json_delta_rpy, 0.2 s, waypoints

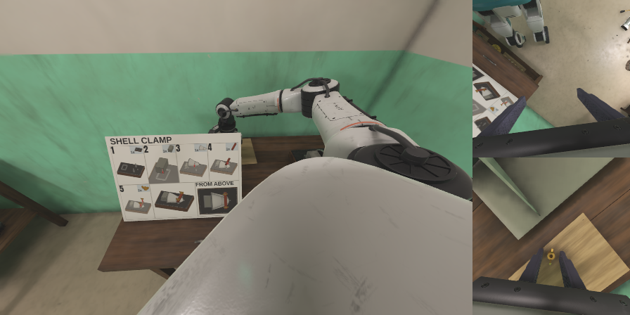R 479 -463 28, 0 0 -100, 99 -12 0, 40. L 461 191 307, 0 0 -100, 0 100 0, 128. Base. Head -52 44. Camera 121 -65 556, 44 -57 -69, -79 -62 0

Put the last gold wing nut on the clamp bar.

{"right": {"position": {"x": 0.0, "y": 0.0, "z": 0.2}, "grip": 0.00}}
